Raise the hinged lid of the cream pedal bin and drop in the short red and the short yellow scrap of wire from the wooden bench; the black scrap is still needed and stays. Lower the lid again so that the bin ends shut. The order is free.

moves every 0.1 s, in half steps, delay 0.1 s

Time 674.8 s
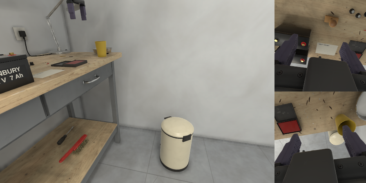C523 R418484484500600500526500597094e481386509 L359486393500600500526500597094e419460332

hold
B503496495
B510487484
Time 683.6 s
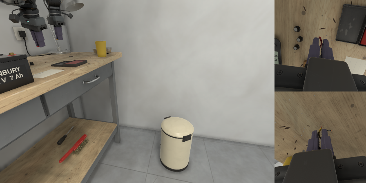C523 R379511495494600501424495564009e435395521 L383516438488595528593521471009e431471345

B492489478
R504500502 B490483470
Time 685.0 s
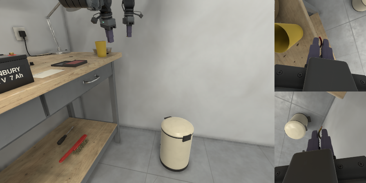C523 R502511538496600505473495596009e569395526 L472516488506595530561520423009e461471386

B470459422
L501500497502500499500 B472461425
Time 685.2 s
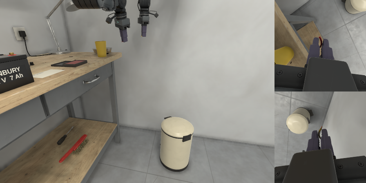C523 R529511537496600505485494599009e594395517 L493516491509595529551521416009e470471391

B473463429
B475465433
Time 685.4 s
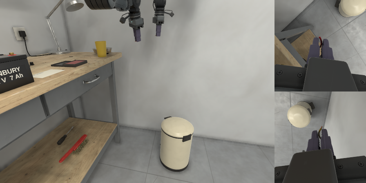C523 R554511533497600505497495600009e615395507 L514516492513595528541521411009e477471395

B477468438
B480471444
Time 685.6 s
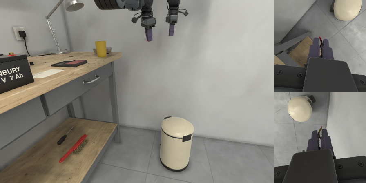C523 R580511526498600506509495599009e633395495 L535516490516595526530521407009e485471397

B483474451
B486478459
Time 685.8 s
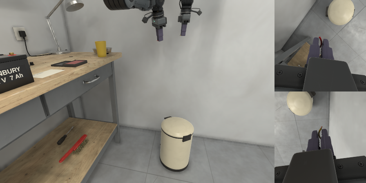C523 R592511521498600506515495599009e646395485 L545516488518595525524521405009e491471399

B488483467
B491487476
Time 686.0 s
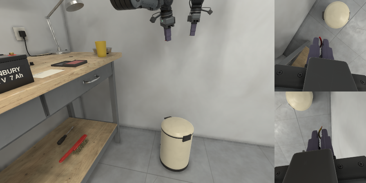C523 R605511516498600506521495598009e655395478 L556516485519595524518521404009e495471400

B495492484
B498496493
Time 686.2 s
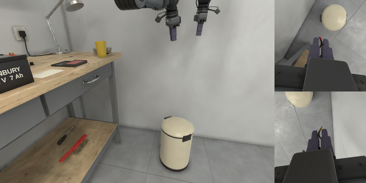C523 R611511512499600506524495597009e659395474 L561516483520595524515521403009e497471400

hold
hold
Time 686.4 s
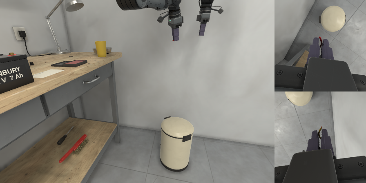C523 R612511512499600506525495597009e660395473 L562516483520595524514521403009e498471400

hold
hold
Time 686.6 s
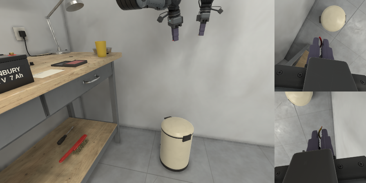C523 R612511512499600506525495597009e659395473 L562516483520595524515521403009e498471400

hold
R500504500 L500504500
R500510500e500510500 L500510500e500510500
